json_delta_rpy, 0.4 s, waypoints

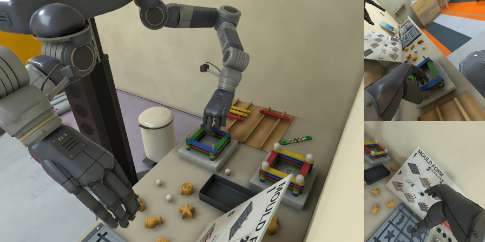R 371 -473 1053, 0 0 -100, 100 0 0, 96, tips 15 -12 123, 21 106 124, 4 106 125, -13 107 122, -28 104 102. L 387 14 848, 0 0 -100, 18 98 0, 22, tips 15 -28 125, 24 -65 125, 7 -65 125, -10 -40 65, -21 -39 58. Base. Camera 629 -660 1397, -38 72 -58, 90 43 -7

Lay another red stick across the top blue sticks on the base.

{"right": {"position": {"x": 0.0, "y": 0.1, "z": 0.0}, "rotation": {"roll": -0.1, "pitch": -0.1, "yaw": 0.0}}, "left": {"position": {"x": -0.2, "y": 3.9, "z": 29.1}, "thumb": {"thumb_x": 0.1, "thumb_y": -0.3, "thumb_z": 0.0}, "index": {"index_x": 0.0, "index_y": -0.1, "index_z": 0.1}, "ring": {"ring_x": 0.0, "ring_y": 0.0, "ring_z": 0.9}, "little": {"little_x": 0.7, "little_y": 0.0, "little_z": 0.4}}}
